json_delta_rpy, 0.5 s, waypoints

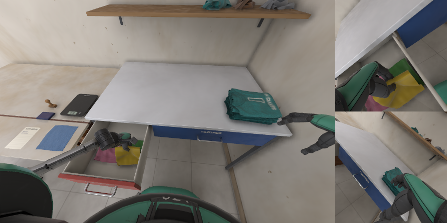R 336 -401 1003, 15 11 -98, 93 33 18, 88, tips 15 -5 125, 21 99 125, 4 98 125, -13 99 122, -28 99 105. L 328 251 757, -25 -1 -97, -97 -6 25, 1, tips 16 -40 124, 21 -56 125, 4 -56 125, -13 -50 122, -27 -53 109. Base. Head 6 46. Camera 110 8 1353, 64 7 -76, 10 -99 -1

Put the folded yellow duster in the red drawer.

{"right": {"position": {"x": 0.0, "y": -0.1, "z": -0.1}, "thumb": {"thumb_x": 0.1, "thumb_y": 0.0, "thumb_z": 0.0}, "index": {"index_x": -0.1, "index_y": 0.2, "index_z": 0.0}, "middle": {"middle_x": 0.0, "middle_y": 0.2, "middle_z": 0.0}, "ring": {"ring_x": 0.0, "ring_y": 0.4, "ring_z": 0.0}, "little": {"little_x": 0.0, "little_y": 0.2, "little_z": 0.0}}, "left": {"position": {"x": 32.2, "y": -1.6, "z": -28.6}, "rotation": {"roll": -0.4, "pitch": 4.3, "yaw": -1.1}, "grip": 0.00, "thumb": {"thumb_x": 0.1, "thumb_y": -9.2, "thumb_z": -3.1}, "index": {"index_x": -0.3, "index_y": 5.7, "index_z": -1.9}, "middle": {"middle_x": 0.2, "middle_y": 3.2, "middle_z": -1.3}, "ring": {"ring_x": 0.0, "ring_y": -0.8, "ring_z": 0.0}, "little": {"little_x": -0.1, "little_y": 0.1, "little_z": 0.0}}}
